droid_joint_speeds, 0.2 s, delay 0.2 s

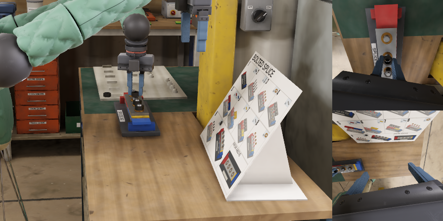R joints 162 73 -134 87 -74 116 -169, 604 -712 332, 0 0 -100, 0 -100 0, 110. L joints 112 1 -94 99 -69 83 165, 561 -291 91, 0 1 -100, 93 -37 0, 23. Torso joints 479. Camera 164 -1978 581, 27 91 -30, 96 -28 3

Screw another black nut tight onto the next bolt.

[0.00, 0.00, 0.00, 0.00, 0.00, 0.00, 0.00, 0.00, -0.05, 0.00, 0.05, -0.01, -0.05, 0.05, -0.46, 1.00, -0.001]
